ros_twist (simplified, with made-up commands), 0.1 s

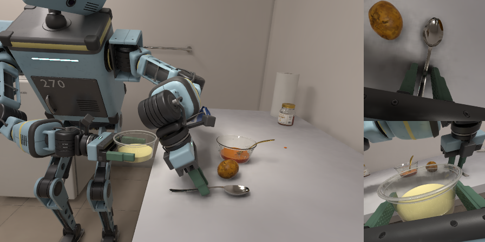R 459 351 792, 11 99 0, 99 -11 0, 103. L 598 535 768, -1 51 -86, 100 1 -1, 26. Camera 1107 474 1074, -96 1 -28, -1 100 5

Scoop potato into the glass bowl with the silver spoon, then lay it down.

right_twist: {linear: {x: 0.000, y: 0.000, z: 0.000}, angular: {x: 0.00, y: 0.00, z: 0.00}}
right_gripper: {position: 0.097}
left_twist: {linear: {x: 0.005, y: -0.001, z: -0.023}, angular: {x: 0.00, y: 0.00, z: 0.00}}
left_gripper: {position: 0.026}
